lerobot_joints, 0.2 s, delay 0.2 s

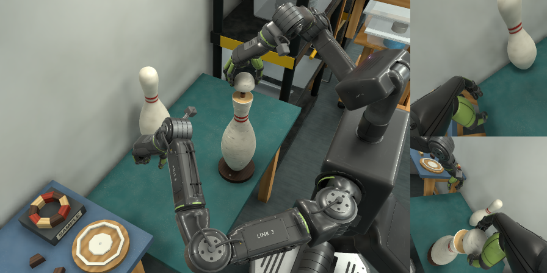R joints 114 30 -63 107 -88 100 -126, 396 -52 411, -1 -1 -100, 90 44 -1, 56, tips 15 10 124, 24 81 126, 6 81 125, -10 42 56, -22 42 51. L joints 95 52 -74 101 69 -85 47, 546 241 263, -1 1 -100, -100 1 1, 34, tips 15 -22 124, 23 -71 125, 7 -72 125, -10 -40 66, -22 -39 60. Torso joints 279. Base. Camera 78 777 1128, 32 -59 -74, -88 -47 -1
{"right_j1.pos": 113.6, "right_j2.pos": 30.0, "right_j3.pos": -62.6, "right_j4.pos": 106.7, "right_j5.pos": -88.3, "right_j6.pos": 99.5, "right_j7.pos": -126.1, "right_grip.pos": 59, "right_thumb_x.pos": 14.6, "right_thumb_y.pos": 9.6, "right_thumb_z.pos": 124.3, "right_index_x.pos": 23.7, "right_index_y.pos": 80.6, "right_index_z.pos": 125.7, "right_middle_x.pos": 6.1, "right_middle_y.pos": 81.1, "right_middle_z.pos": 125.2, "right_ring_x.pos": -9.7, "right_ring_y.pos": 42.4, "right_ring_z.pos": 56.0, "right_little_x.pos": -21.7, "right_little_y.pos": 41.7, "right_little_z.pos": 50.7, "left_j1.pos": 94.9, "left_j2.pos": 51.6, "left_j3.pos": -73.6, "left_j4.pos": 100.8, "left_j5.pos": 69.4, "left_j6.pos": -84.7, "left_j7.pos": 46.7, "left_grip.pos": 36, "left_thumb_x.pos": 14.7, "left_thumb_y.pos": -22.1, "left_thumb_z.pos": 124.4, "left_index_x.pos": 23.5, "left_index_y.pos": -71.5, "left_index_z.pos": 125.2, "left_middle_x.pos": 6.6, "left_middle_y.pos": -71.7, "left_middle_z.pos": 125.1, "left_ring_x.pos": -9.6, "left_ring_y.pos": -40.5, "left_ring_z.pos": 65.5, "left_little_x.pos": -21.6, "left_little_y.pos": -39.3, "left_little_z.pos": 59.8, "t1.pos": 279.3, "forward.pos": 0.0, "left.pos": 0.0, "turn_left.pos": 0.0}

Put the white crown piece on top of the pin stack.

{"right_j1.pos": 113.5, "right_j2.pos": 27.8, "right_j3.pos": -63.3, "right_j4.pos": 107.4, "right_j5.pos": -89.1, "right_j6.pos": 98.9, "right_j7.pos": -123.5, "right_grip.pos": 43, "right_thumb_x.pos": 15.7, "right_thumb_y.pos": 20.6, "right_thumb_z.pos": 123.4, "right_index_x.pos": 23.0, "right_index_y.pos": 74.1, "right_index_z.pos": 125.3, "right_middle_x.pos": 6.2, "right_middle_y.pos": 75.6, "right_middle_z.pos": 124.3, "right_ring_x.pos": -9.8, "right_ring_y.pos": 42.2, "right_ring_z.pos": 56.2, "right_little_x.pos": -21.4, "right_little_y.pos": 41.7, "right_little_z.pos": 50.7, "left_j1.pos": 94.9, "left_j2.pos": 51.6, "left_j3.pos": -73.6, "left_j4.pos": 100.8, "left_j5.pos": 69.4, "left_j6.pos": -84.6, "left_j7.pos": 46.7, "left_grip.pos": 36, "left_thumb_x.pos": 14.6, "left_thumb_y.pos": -22.2, "left_thumb_z.pos": 124.4, "left_index_x.pos": 23.5, "left_index_y.pos": -71.4, "left_index_z.pos": 125.2, "left_middle_x.pos": 6.6, "left_middle_y.pos": -71.9, "left_middle_z.pos": 125.1, "left_ring_x.pos": -9.7, "left_ring_y.pos": -40.3, "left_ring_z.pos": 64.8, "left_little_x.pos": -21.4, "left_little_y.pos": -39.3, "left_little_z.pos": 59.9, "t1.pos": 279.3, "forward.pos": 0.0, "left.pos": -0.1, "turn_left.pos": 0.0}
